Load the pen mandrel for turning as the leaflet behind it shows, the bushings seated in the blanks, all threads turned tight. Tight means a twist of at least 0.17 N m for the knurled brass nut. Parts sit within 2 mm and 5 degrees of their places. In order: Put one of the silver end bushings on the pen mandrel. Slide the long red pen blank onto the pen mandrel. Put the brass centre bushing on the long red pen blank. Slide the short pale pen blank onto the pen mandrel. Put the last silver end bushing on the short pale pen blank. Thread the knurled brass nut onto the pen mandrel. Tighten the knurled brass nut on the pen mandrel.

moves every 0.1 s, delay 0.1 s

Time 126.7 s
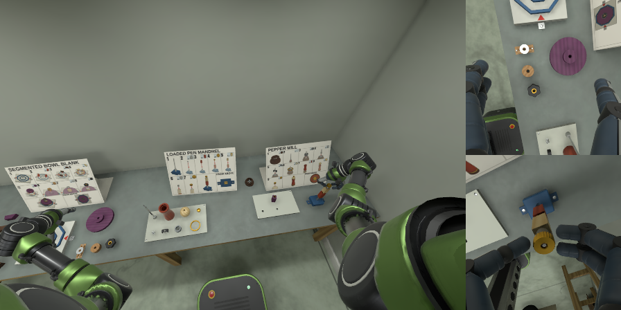C551 R630714368507600501599493509028t500477630i512522630m488522630e592634303 L316695307464593510508492599126t500575645i512426647m488426647e412655247

R499498498498424501500
R499498497498424501500
R499498497499423500500
R500498497499423500500
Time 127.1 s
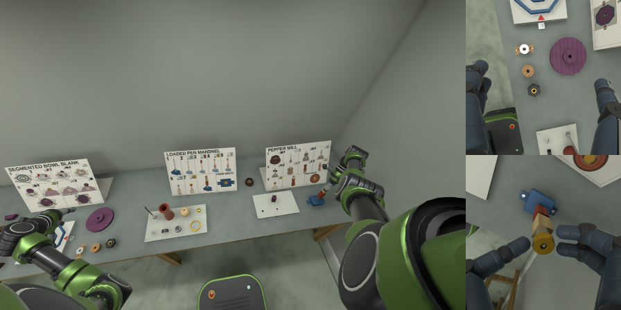C551 R630714368503600505558494582028t500477630i512522630m488522630e594623313 L316695306464593510508492599126t500575645i512426647m488426647e412655247

R500498497499423499500
R501498497499423499500
R501499497499424498500
R501499498500424498500
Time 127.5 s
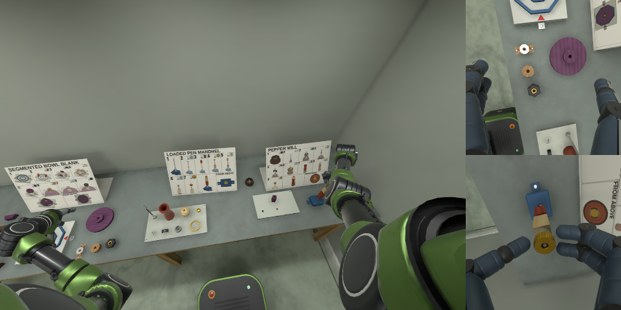C551 R630714368497600506474494596028t500477630i512522630m488522630e586632309 L316695306464593510508492599126t500575645i512426647m488426647e412655247

R501499499500423498500
R501499499500423498500
R501499499500423498500
R502499499501423498500t500504500i500496500m500496500
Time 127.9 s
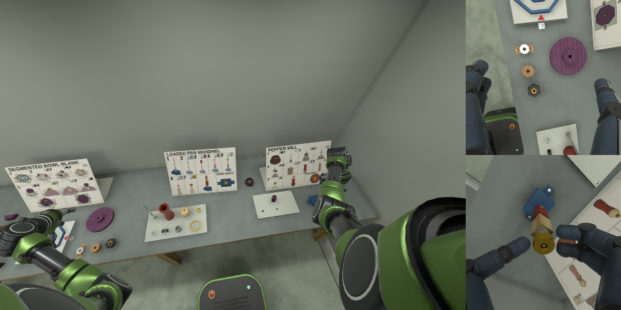C551 R630714368493600502410493542028t500477630i512522630m488522630e578644298 L316695307464593510508492599126t500575645i512426647m488426647e412655247

R501499500501423499500t500505500i500495500m500495500
R501499500502424499500t500505500i500495500m500495500
R501499500502429499500t500505500i500495500m500495500
R501499501502437499500t500500499i500495500m500495500
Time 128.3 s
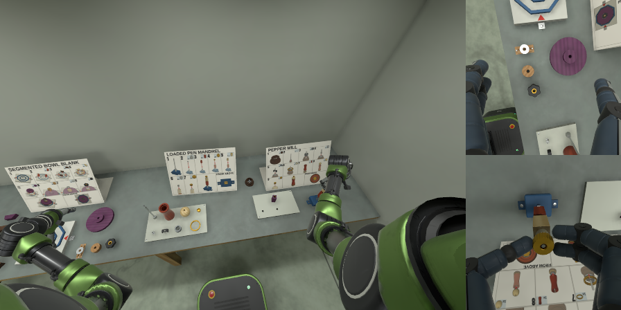C551 R630714368494600496409493459019t500481630i512517630m488517630e574651288 L316695307464593510508492599126t500575645i512426647m488426647e412655247

R501499501502457499500t500499499i500495500m500495500
R501499500502480499500i500495500m500501500
R501498499502510499500t500504499i500499499m500500499
R501499499501536500500t500507498i500498498m500498498
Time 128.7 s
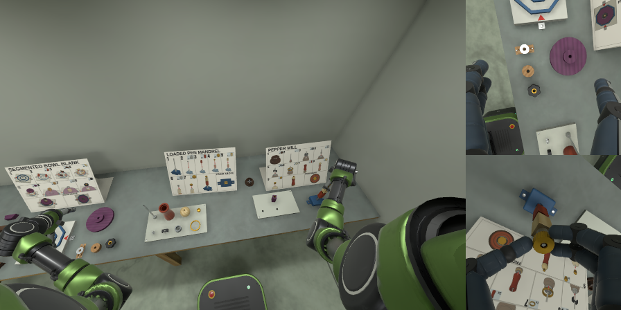C551 R630713368496600496427494432018t500480629i512514631m488515631e574652285 L316695307464593510508492599126t500575645i512426647m488426647e412655247

R501500499500557500500t500508497i500497497m500495498
R501500499500569500500t500506497m500496498
R500499498500574499500i500496498m500496498
R500499498500576499500t500506497m500495498
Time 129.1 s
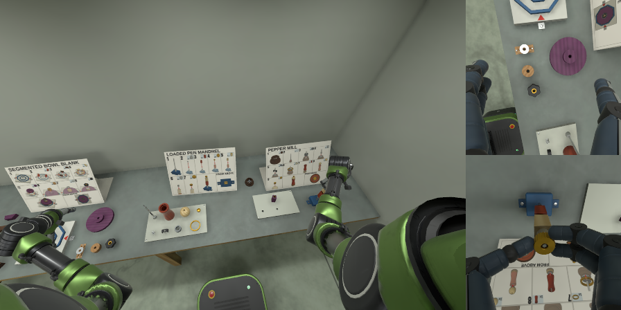C551 R630714368493600500400493494015t500483629i512514630m488515630e574649291 L316695307464593510508492599126t500575645i512426647m488426647e412655247

R500499498499577499500
R500499498499577499500
R500498498499577499500
R500499498499577500500
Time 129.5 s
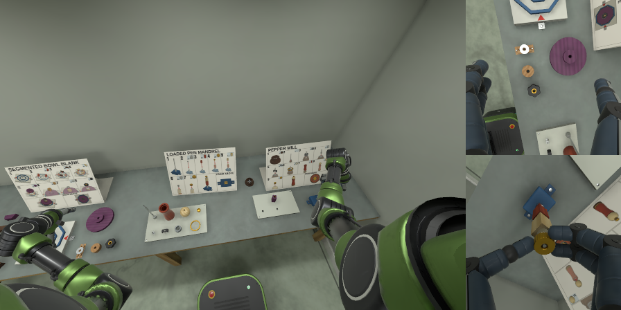C551 R630714368496600505432494573014t500483629i512514630m488514630e580640303 L316695307464593510508492599126t500575645i512426647m488426647e412655247

R500499498499577501500
R500498497499576501500
R499498498499576501500
R499498498499576501500
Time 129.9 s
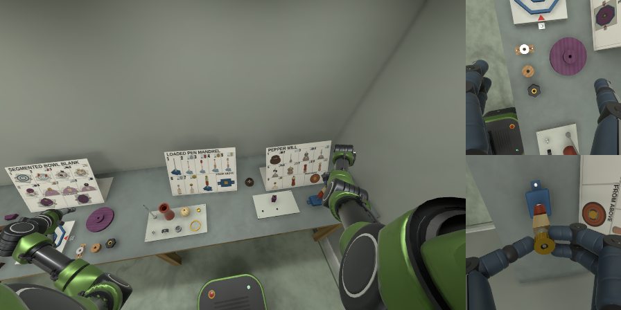C551 R630714368502600506511493599014t500483629i512514630m488514630e589628312 L316695307464593510508492599126t500575645i512426647m488426647e412655247

R499498498500577502500
R499498498500577502500
R499499498501577502500
R499499498501577501500
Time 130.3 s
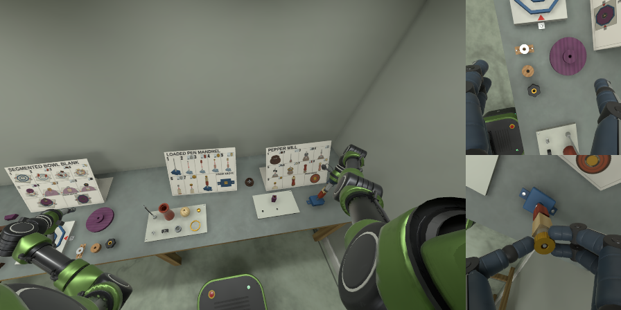C551 R630714368506600503583494555014t500483629i512514630m488514630e594626310 L316695306464593510508492599126t500575645i512426647m488426647e412655247

R499499499501577501500
R499499499501577501500
R499499499502577501500
R499499499502577501500
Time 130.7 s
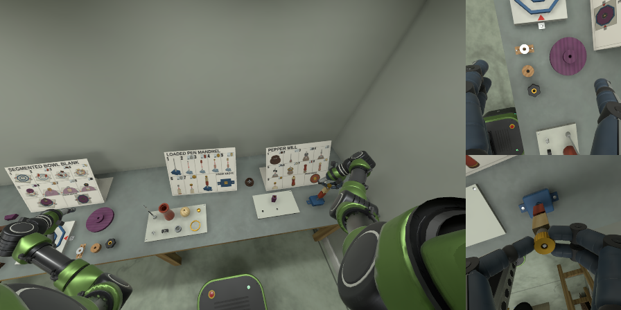C551 R630714368507600497596493471014t500483629i512514630m488514630e590638298 L316695306464593510508492599126t500575645i512426647m488426647e412655247

R499499499502577501500
R500499499502577500500
R500499499502577500500
R500499499502576499500
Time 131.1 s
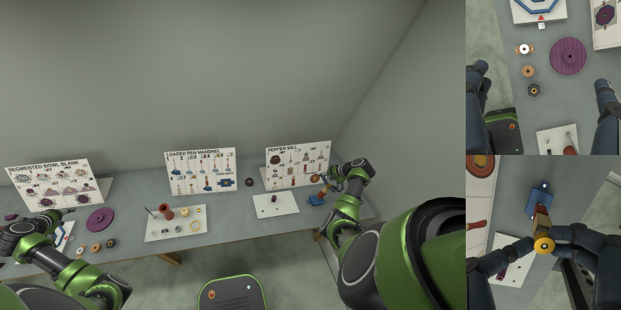C551 R630714368502600492539492408014t500483629i512514630m488514630e582648288 L316695306464593510508492599126t500575645i512426647m488426647e412655247

R500499499502572499500
R500499500502564498500t500505498i500497499m500496499
R500498500502544498500t500502499i500499499m500499499
Rt500499500i500501500m500501500
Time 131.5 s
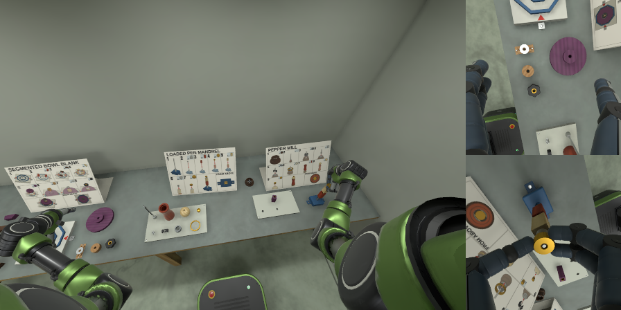C551 R630714368497600494467493406015t500482629i512514630m488514630e576652284 L316695307464593510508492599126t500575645i512426647m488426647e412655247

Rt500498500i500502500m500502500
R500499500501502499500t500497500i500504500m500503500
Rt500496500i500504500m500504500
Rt500495500i500507500m500506500
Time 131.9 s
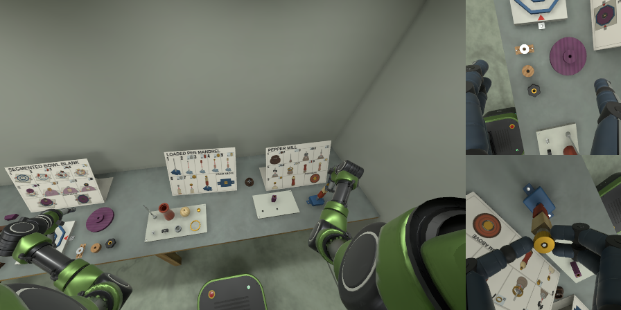C551 R630714368497600495460494408022t500479629i512517631m488517630e575652284 L316695307464593510508492599126t500575645i512426647m488426647e412655247

Rt500498500
hold
Ri500501500
hold
hold
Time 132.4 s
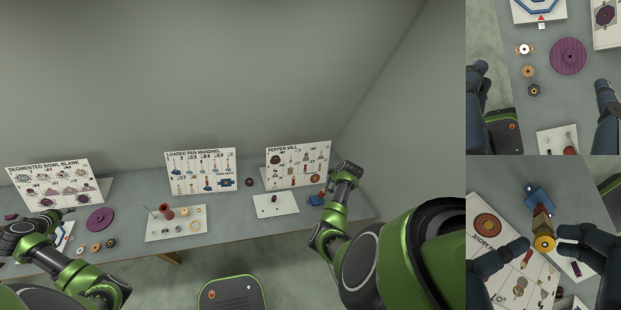C551 R630714368498600495460494408029t500477629i512523631m488522631e575652284 L316695307464593510508492599126t500575645i512426647m488426647e412655247

R500500498500481500500
R500500498500461500500
R500499499500441500500
R500499500500431500500
R500499500501426501500
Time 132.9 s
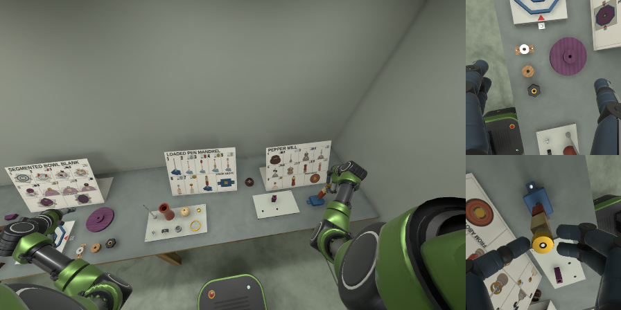C551 R630714368500600493503493400029t500477629i512522631m488522631e579650286 L316695307464593510508492599126t500575645i512426647m488426647e412655247

R500499500501424501500
R500498500501424501500
R499498499501423501500
R499498498500423502500
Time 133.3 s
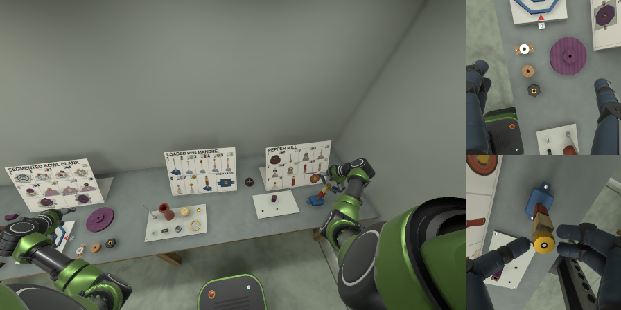C551 R629714368506600496578493437029t500477629i512522631m488522631e587643294 L316695307464593510508492599126t500575645i512426647m488426647e412655247

R499498498499424502500
R499498498499424501500
R499498498499424501500
R499498497499423500500
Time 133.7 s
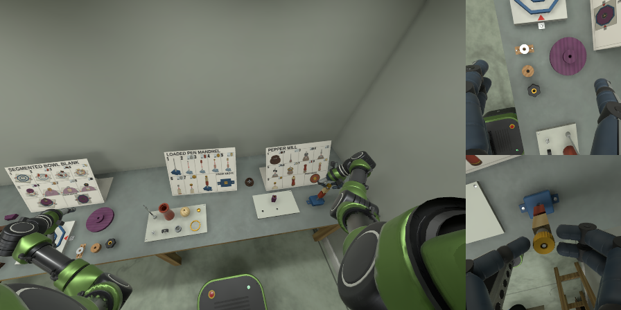C551 R630714368506600502598494519029t500477629i512522631m488522631e594630306 L316695307464593510508492599126t500575645i512426647m488426647e412655247

R499498497499423500500
R499498497499423500500
R500498497499424500500
R500498497499424499500
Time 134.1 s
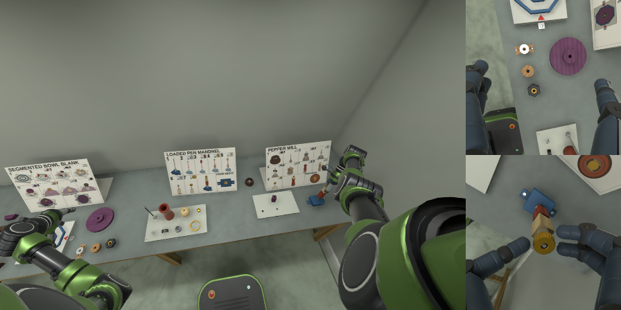C551 R629714368502600506548494588029t500477629i512522631m488522631e592624313 L316695306464593510508492599126t500575645i512426647m488426647e412655247

R501498497499424498500
R501499498499423498500
R501499498499423498500
R501499499500423498500
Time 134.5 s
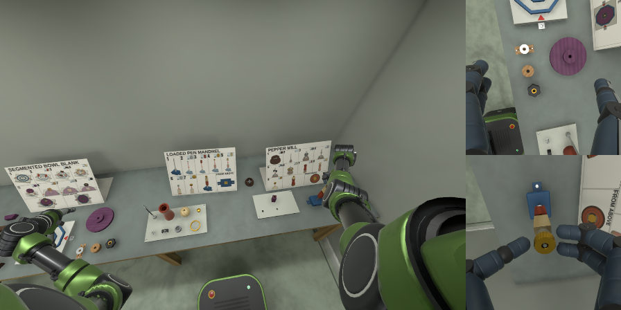C551 R630714368497600506464493593029t500477629i512522631m488522631e583635307 L316695306464593510508492599126t500575645i512426647m488426647e412655247

R501499499500423498500
R502499499501423498500
R502499499501423498500t500504500i500496500m500496500
R501499499501423499500i500495500m500495500
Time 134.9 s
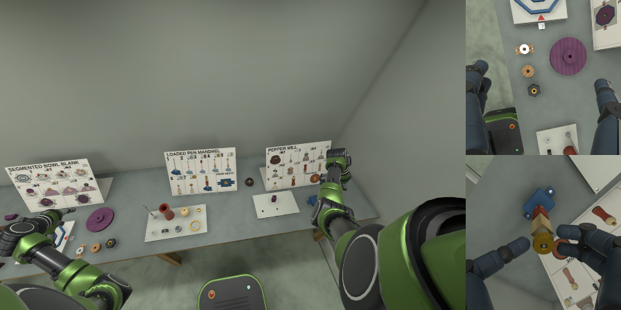C551 R630714368493600501406493532028t500477629i512522631m488522631e576646295 L316695307464593510508492599126t500575645i512426647m488426647e412655247

R501499500501424498500t500504500i500495500m500495500
R502499500502429498500t500504500i500495500m500495500
R501499501502437499500t500499500i500495500m500495500
R502499501502457499500t500499500i500495500m500495500
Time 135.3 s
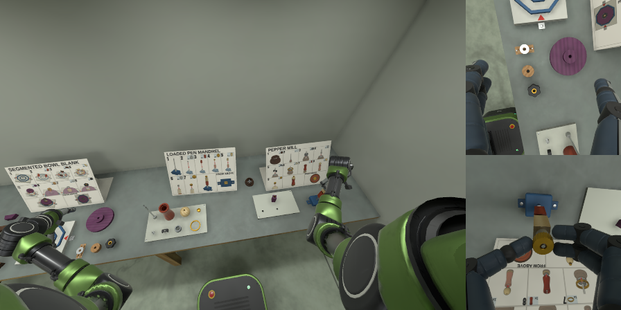C551 R630714368494600496413493450019t500481630i512516631m488516631e574651287 L316695307464593510508492599126t500575645i512426647m488426647e412655247

R501499500502480499500i500495500m500499500
R501498499501511499500t500502499i500499499m500499499
R501499499501536500500t500505498i500497498m500498498
R501500499500557500500t500507497i500496497m500496498
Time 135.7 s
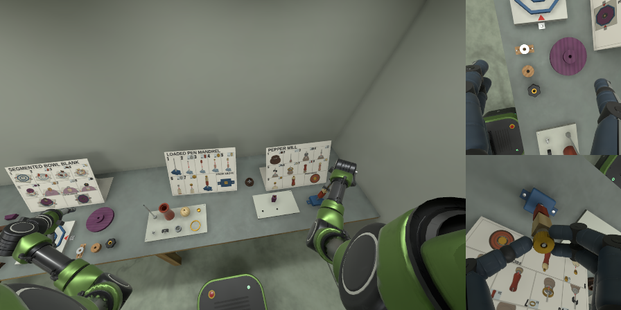C551 R630714368496600496424494435017t500480629i512514631m488514631e574652286 L316695307464593510508492599126t500575645i512426647m488426647e412655247

R501499499500568500500m500496498
R501499498500574499500t500506497i500496498m500495498
R501499498500576499500
R501499498499577499500
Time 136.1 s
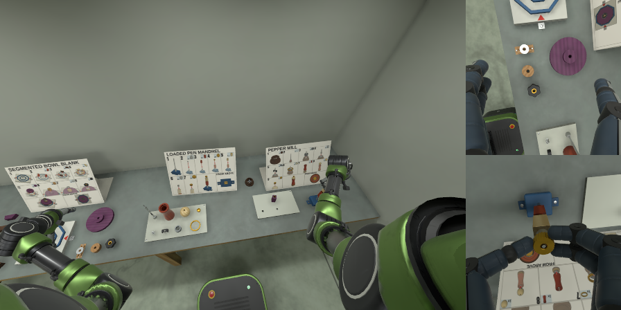C551 R630714368493600501400493505015t500482628i512513630m488514630e575647294 L316695307464593510508492599126t500575645i512426647m488426647e412655247

R501499498499577499500i500496498
R501498498499577499500
R500498497499576500500
R500498497499576500500
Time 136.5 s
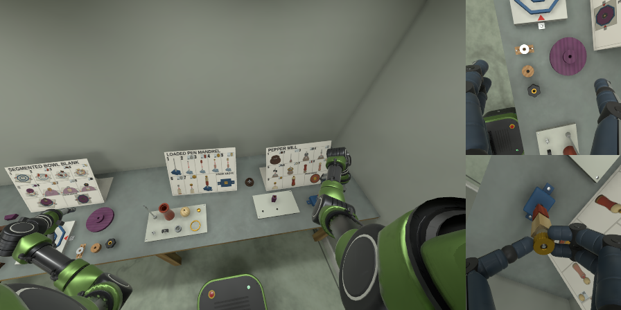C551 R630714368497600506440494580014t500482628i512513630m488514630e582637306 L316695307464593510508492599126t500575645i512426647m488426647e412655247

R500499497499576501500
R500498497499576501500
R499498497499577501500
R499498497500577501500
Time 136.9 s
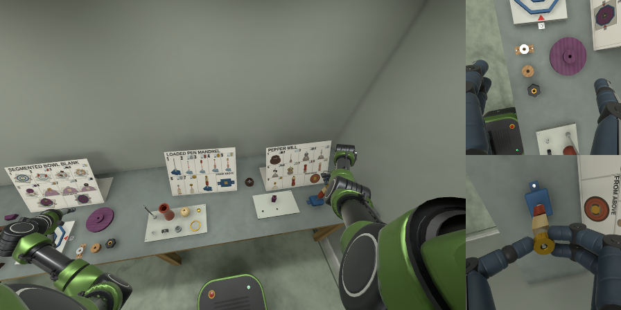C551 R630714368502600506522494597014t500482628i512513630m488514630e592624313 L316695306464593510508492599126t500575645i512426647m488426647e412655247

R499499498500577501500
R499499498501577501500
R499499498501577501500
R499499498501577501500
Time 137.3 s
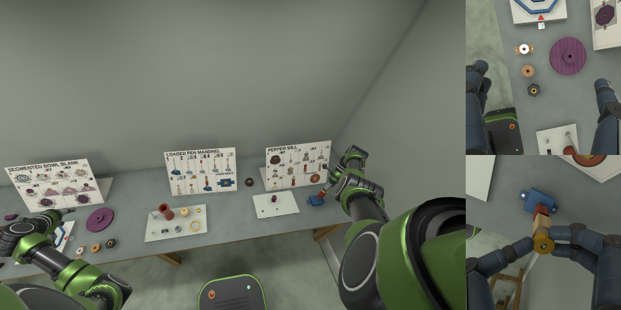C551 R629714368506600502589494545014t500482628i512513630m488514630e594629307 L316695306464593510508492599126t500575645i512426647m488426647e412655247

R499499499501577501500
R499499499502577501500
R499499499502577500500
R499499499502577500500
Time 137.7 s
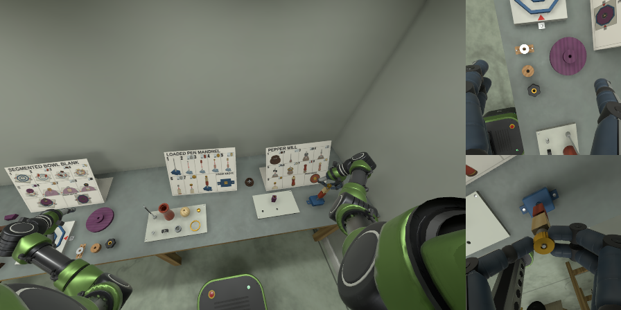C551 R630714368505600496592493461014t500482628i512514630m488514630e589641295 L316695306464593510508492599126t500575645i512426647m488426647e412655247

R499499499502577499500
R500499499502577499500
R500499500502576499500
R500498500502572498500
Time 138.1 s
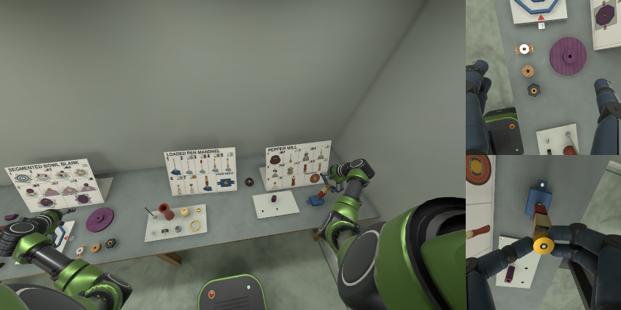C551 R630714368501600492529492405015t500482628i512513630m488513630e580649287 L316695306464593510508492599126t500575645i512426647m488426647e412655247

R500498500503564498500t500504498i500497499m500496498
R500498501503544498500t500502500i500499500m500499500
Rt500499500i500501500m500501500
Rt500498500i500502500m500502500
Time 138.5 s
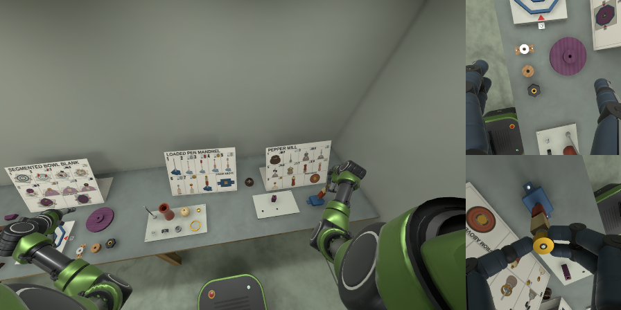C551 R630714368496600494464493407015t500481629i512513630m488514630e576652284 L316695307464593510508492599126t500575645i512426647m488426647e412655247

R501499500501502498500t500497500i500503500m500503500
R501499500t500496500i500504500m500504500
Rt500496500i500508500m500507500
Rt500499501
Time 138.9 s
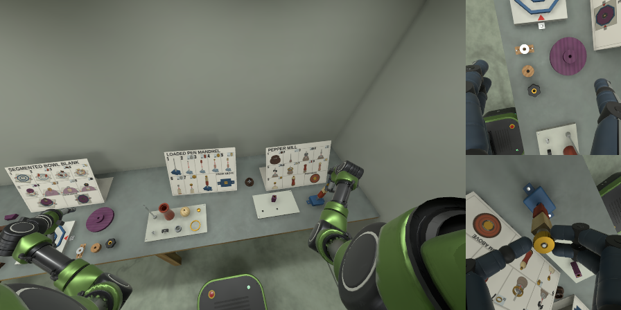C551 R630714368498600495460495408023t500477629i512517631m488518631e575652284 L316695307464593510508492599126t500575645i512426647m488426647e412655247

Ri500504500
hold
hold
Rt500499500
hold
